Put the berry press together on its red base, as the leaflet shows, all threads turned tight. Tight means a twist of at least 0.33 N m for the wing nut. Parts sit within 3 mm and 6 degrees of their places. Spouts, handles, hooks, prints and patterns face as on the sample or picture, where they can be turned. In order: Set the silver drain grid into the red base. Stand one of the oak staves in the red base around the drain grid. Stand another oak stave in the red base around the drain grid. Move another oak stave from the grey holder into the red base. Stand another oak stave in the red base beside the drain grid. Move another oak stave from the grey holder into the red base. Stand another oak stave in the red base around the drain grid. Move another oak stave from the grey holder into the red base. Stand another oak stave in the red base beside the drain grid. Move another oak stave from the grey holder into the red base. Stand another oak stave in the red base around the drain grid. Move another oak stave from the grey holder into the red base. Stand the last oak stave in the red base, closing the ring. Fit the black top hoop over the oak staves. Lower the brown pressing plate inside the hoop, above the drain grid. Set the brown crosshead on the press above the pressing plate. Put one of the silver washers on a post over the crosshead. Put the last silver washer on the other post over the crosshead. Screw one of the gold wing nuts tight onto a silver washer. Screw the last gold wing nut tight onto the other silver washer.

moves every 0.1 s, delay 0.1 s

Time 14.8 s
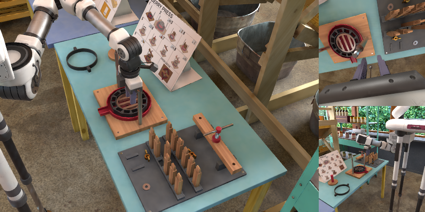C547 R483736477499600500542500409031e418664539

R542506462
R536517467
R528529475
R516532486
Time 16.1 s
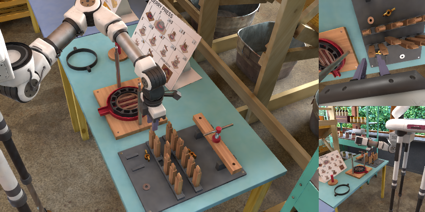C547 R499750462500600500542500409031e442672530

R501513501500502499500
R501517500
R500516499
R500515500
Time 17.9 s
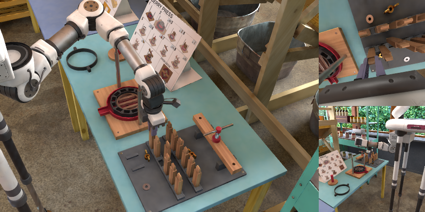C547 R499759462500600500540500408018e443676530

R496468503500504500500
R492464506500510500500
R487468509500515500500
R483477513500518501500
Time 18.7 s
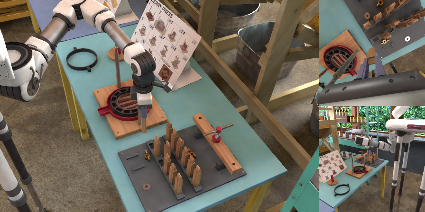C547 R489740470500600500503500400018e427669537

R480493515500521500500
R480493515500521500500
R479493515500520501500
R480493516500520501500
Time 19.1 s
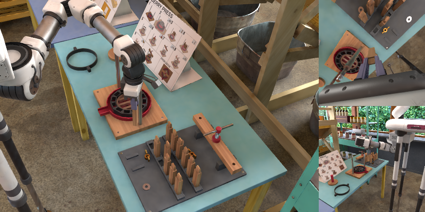C547 R481737476501600499474500404018e415669541

R482494518500520500500
R486496520500520500500
R491499523500520500500
R497502524500521500500
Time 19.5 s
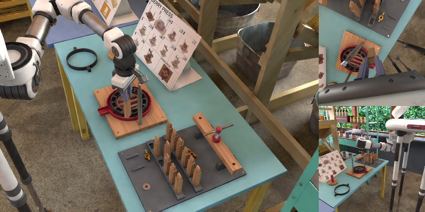C547 R474735484500600499447499415018e404672543

R503505525500521500500
R507508524500520501500
R510509523500520500500
R512510523501520500500
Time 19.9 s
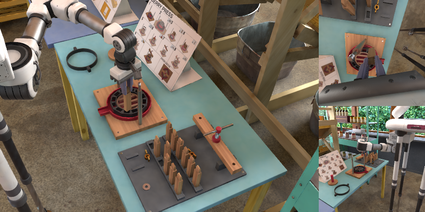C547 R476737494500600499425499434018e400676545

R511514521501520500500
R510519519500518500500
R507522512500512500500
R503521505500506499500e501515501
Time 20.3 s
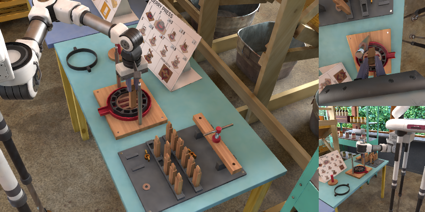C547 R481743503500600499410499456018e401681545

R501514501e499510501
Re500505500
R500500500
hold
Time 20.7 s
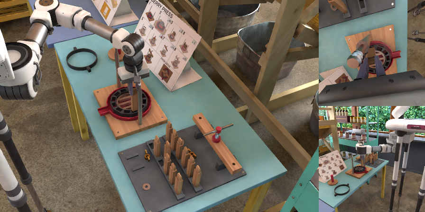C547 R481748503500600499409500459018e401684545

hold
hold
R500503500500501500500
R500506500
R500509500
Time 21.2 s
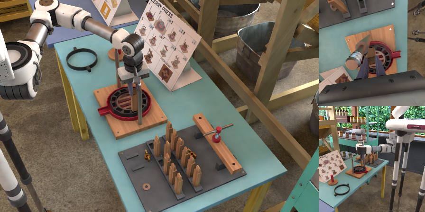C547 R481749503500600499409500459018e401685546

R500510500
R500513500
R500516500
R500517500
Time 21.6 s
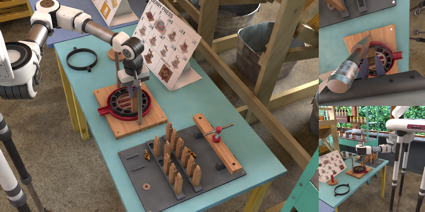C547 R481754503500600499409500459018e401687546

R500516500
R500512501
R500511501
R500507501
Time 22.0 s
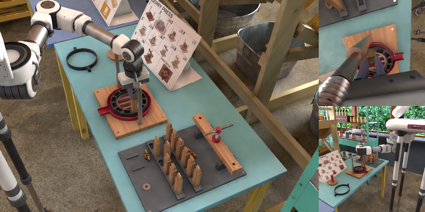C547 R481755503501600499409500459018e401687546

R500502500
R500501500
hold
hold
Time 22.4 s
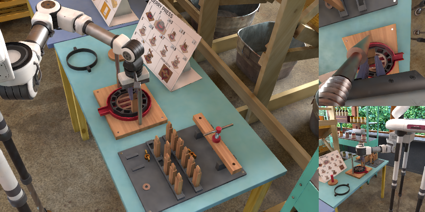C547 R481755503500600499409500459018e401687546

R500501500500500500510
hold
hold
hold
R500494501
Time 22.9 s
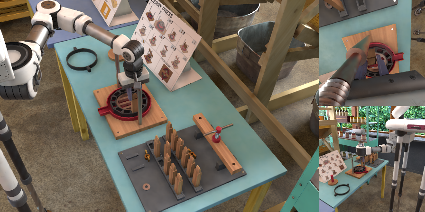C547 R481755503500600499409500459028e401687546

R500485501
R504476501500500500491
R510470501
R524470503
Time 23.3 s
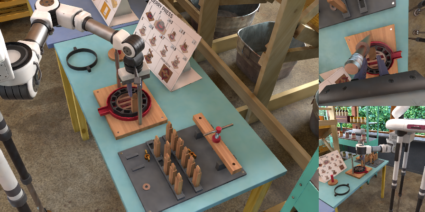C547 R483746503501600499409500460019e402683545

R538474505
R548481499
R549487488
R543494473
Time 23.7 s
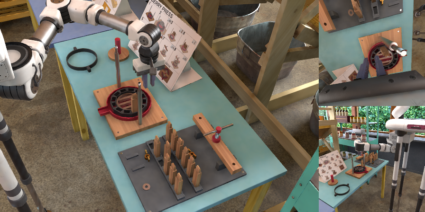C547 R500738502500600499409500460019e418679542

R532502460
R524508452501499500500e541505485
R520510449
R518513451
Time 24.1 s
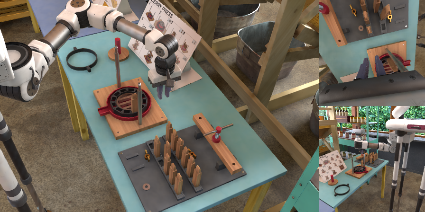C547 R511739483500600500409499459019e437680535

R516518456
R511522469
R506522484
R502517496
